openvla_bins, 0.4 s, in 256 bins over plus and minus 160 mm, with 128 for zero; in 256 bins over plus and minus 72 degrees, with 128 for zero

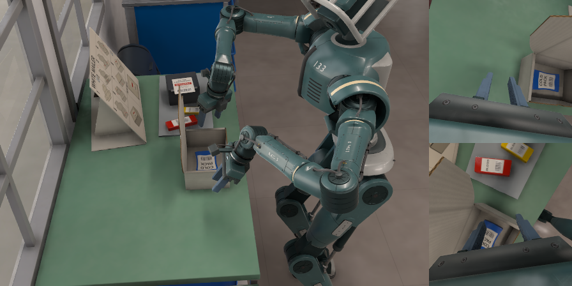R -17 -82 1790, -19 64 74, 74 -40 53, 65. L 7 115 1555, -48 63 62, -1 -70 71, 34. Base. Camera 2044, -3 -77 -64

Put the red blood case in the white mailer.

95 89 202 129 75 86 143 128 128 128 128 128 128 79 128 128 128
